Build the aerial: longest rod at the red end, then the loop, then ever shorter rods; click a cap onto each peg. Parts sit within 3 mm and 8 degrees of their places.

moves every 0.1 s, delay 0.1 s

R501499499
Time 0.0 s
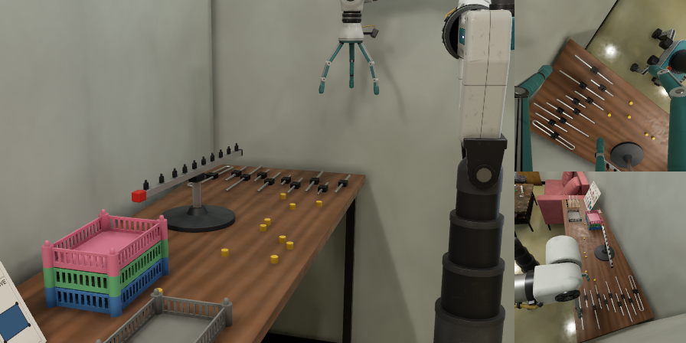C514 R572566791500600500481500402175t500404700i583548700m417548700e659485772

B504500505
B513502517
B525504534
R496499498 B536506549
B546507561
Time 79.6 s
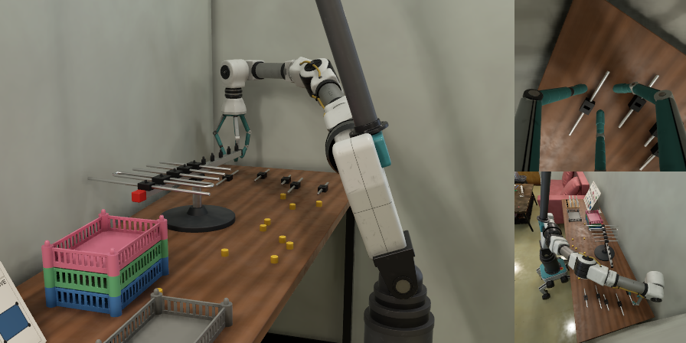C514 R478627828500600500595500468051t500468700i527516699m473516699e548552768

R485508462
R489521470
R494525480
R498519490
hold
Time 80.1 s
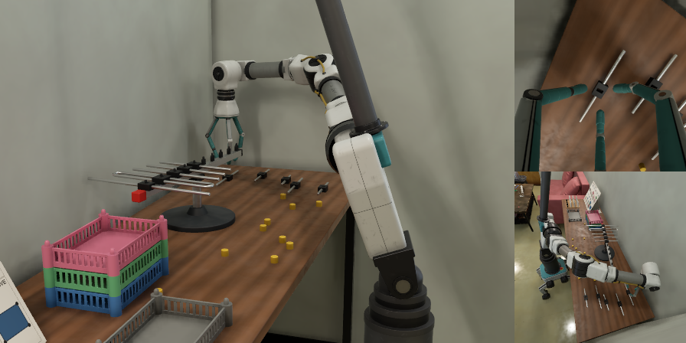C514 R473631817500600500595500468051t500468700i527516699m473516699e550552768

R501503497
hold
hold
hold
R502506498
R502514498
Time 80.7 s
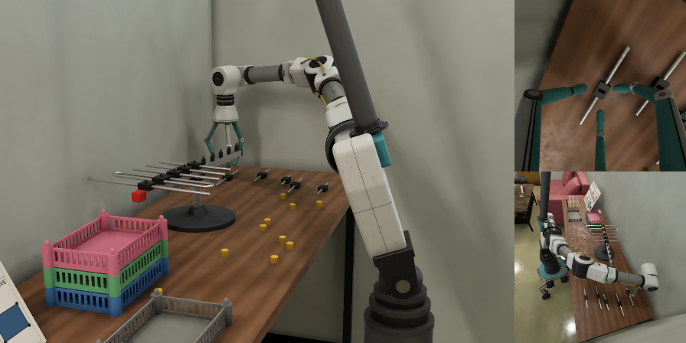C514 R473633817500600500595500468051t500468700i527516699m473516699e550552768

R502522498e496514504
R502525499t500503500i498499500m502499500e495517505
R501521499i497498500m503498500
R501516499t500510498i488493497m512493497
Rt500502500i498499500m502499500
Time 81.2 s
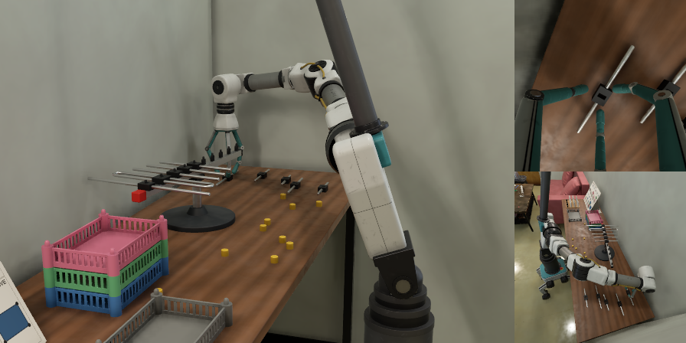C514 R473641817500600500595500468045t500471699i525514699m475514699e550557770

Rt500507498i493496498m507496498
Rt500497501i502502501m498502501
Rt500500501i502502501m498502501
R502499498t500505501
Rt500511500
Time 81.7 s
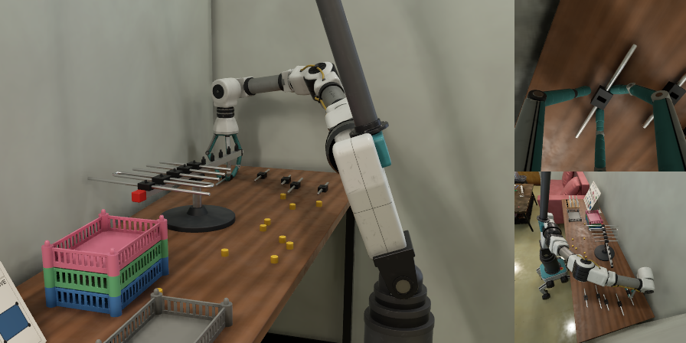C514 R473643817500600500595500468040t500475699i524514699m477514699e550557770

Rt500501500i498499500m502499500
Rt500504499i489494498m511494498
Rt500502500i499499500m501499500
Rt500504500i501501500m499501500
Rt500504499i491496498m509496498
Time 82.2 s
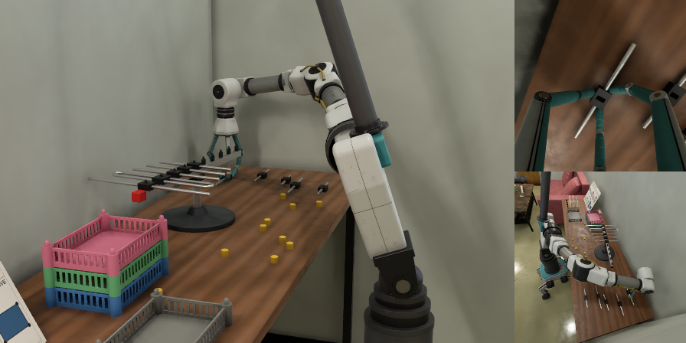C514 R473643817500600500595500468033t500483699i523512699m478512699e550557770

Rt500511495i479488493m521488493
Rt500518492i470483488m530483488
Rt500519493i471485489
Rt500517494m529486489
hold
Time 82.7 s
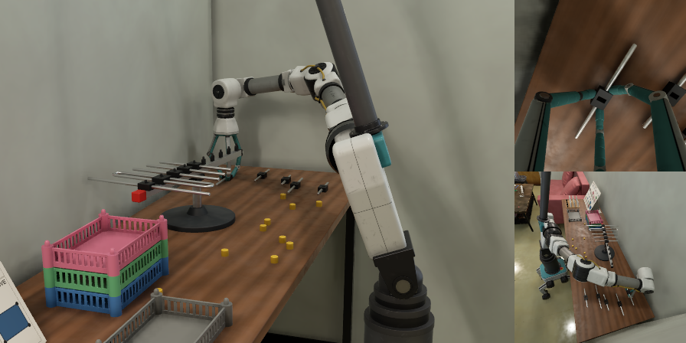C514 R473643817500600500595500468028t500486698i521511699m480511699e550557770

Ri471486489
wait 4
R502498497
hold
hold
Ri470487488m530486488
hold
hold
R501486497
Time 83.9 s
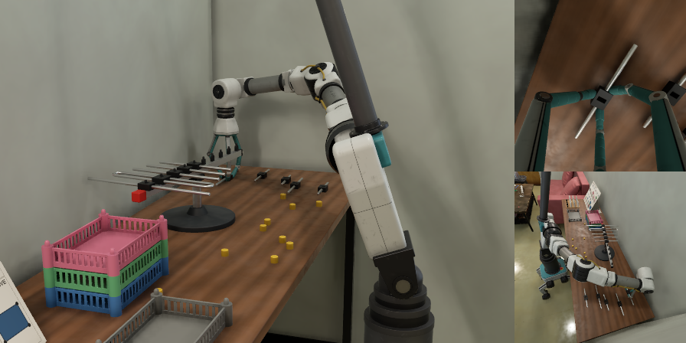C514 R473643816500600500595500468028t500486697i521511699m480511699e551557770

R500472495m530487489
R497456488500494500500
R494446480500487500500
R489442471500481500500
R487443463500477500500
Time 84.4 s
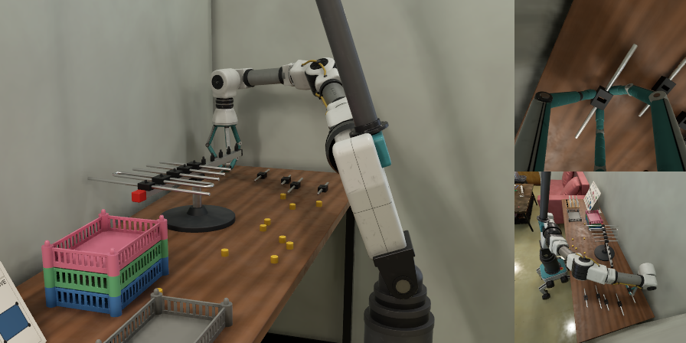C514 R472631813500600500597500476028t500486697i521511699m480511699e551551768

R485447456500475500500
R485451451500475500500t500515495i470488489m531488488
R485455448500475500500
R486459445500475500500
R487462442500475500500
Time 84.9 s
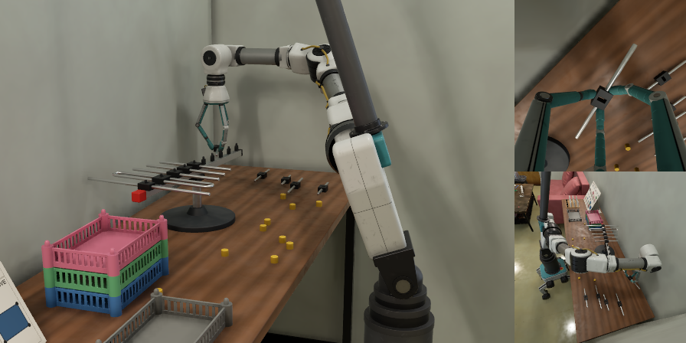C514 R465611796500600501600500508028t500486697i521511699m480512699e550541763

R488465440499475500500
R489468438499475500500
R491471437499475500500
R493474436500475500500
R494476435500475500500
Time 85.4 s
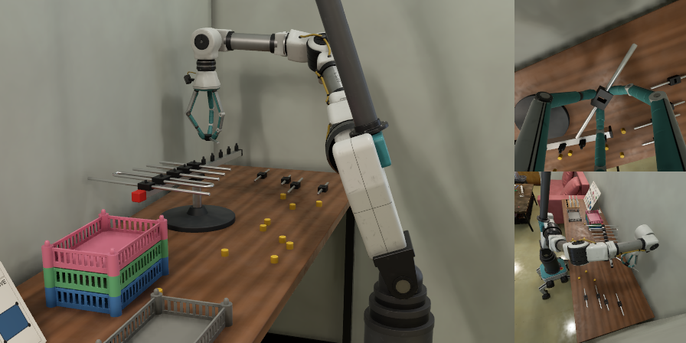C514 R460599773500600500591500542028t500486697i521511699m480512699e549533759

R496479433500475500500e493489492
R498481432499475500500i469489488m531488488
R501485431499474500500
R503487431499475500500
R505492431499474500500
